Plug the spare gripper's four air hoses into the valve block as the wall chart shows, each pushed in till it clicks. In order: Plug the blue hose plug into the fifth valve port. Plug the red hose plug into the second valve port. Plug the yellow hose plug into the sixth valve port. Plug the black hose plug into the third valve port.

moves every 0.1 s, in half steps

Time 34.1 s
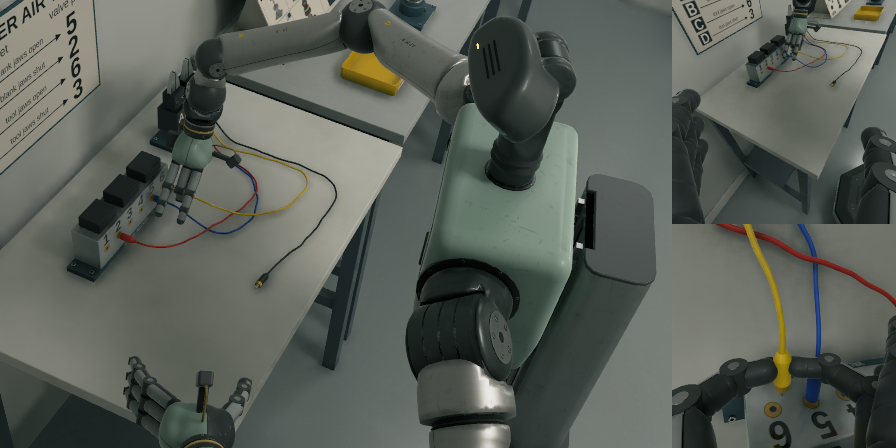C545 R462822582486596474476471407006t500486627i523587641m500510630r477585642e543725603 L485753423480537591597517515126t500576645i523426647m500426647r477426647e570748336

R485512512502502501500
hold
hold
hold
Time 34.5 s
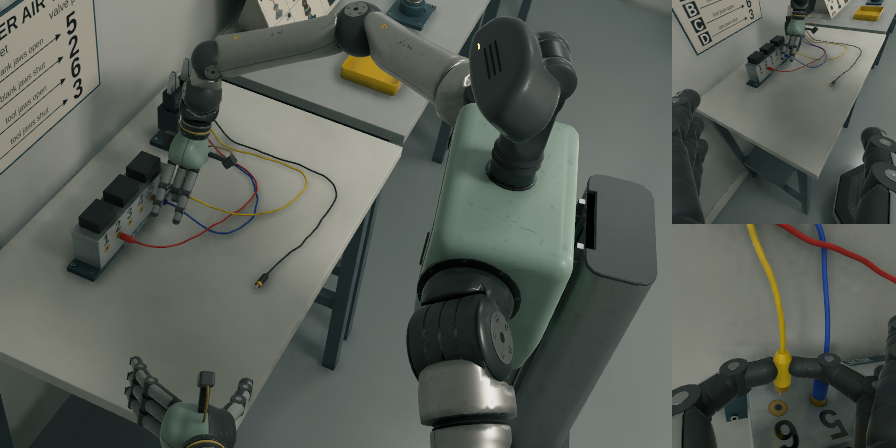C545 R461823582486596475476472407006t500486627i523587641m500510630r477585642e541726601 L485753423480537591597518515126t500576645i523426647m500426647r477426647e570748336

R497498505498502499500
R495498506499502497500
R493500505
R493498505
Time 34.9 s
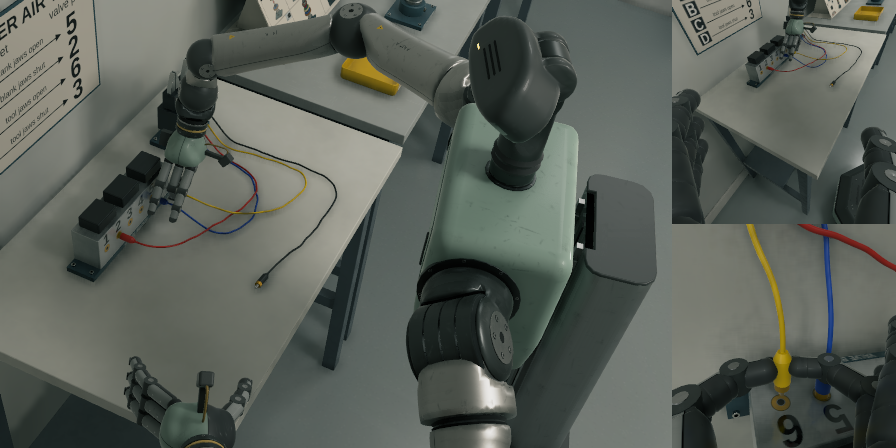C545 R459823584487596474475472408006t500486627i523587641m500510630r477585642e538726599 L485753423480537591597518515126t500576645i523426647m500426647r477426647e570748336

R490498506
R486498506
R483498507500496500500
R478496507501492503500
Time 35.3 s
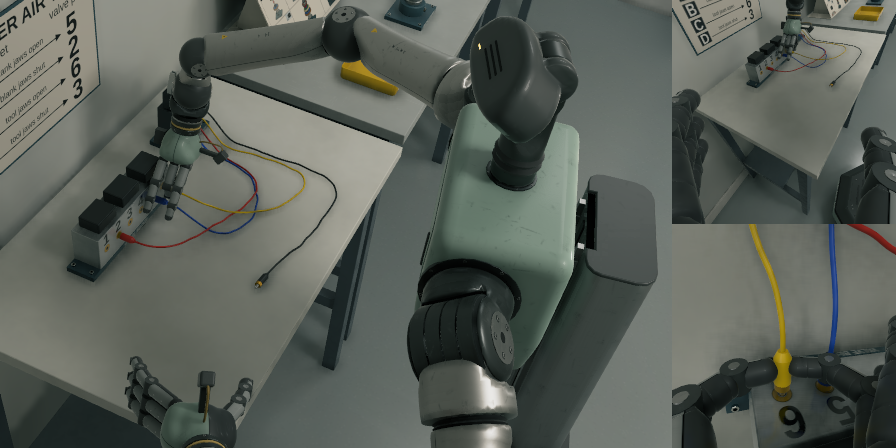C545 R457823585488596474476472407006t500486627i523587641m500510630r477585642e535726596 L485753423480537591597518515126t500576645i523426647m500426647r477426647e570748336

R473494508
R470494509500498504500
R473492508m500473479
R479494505
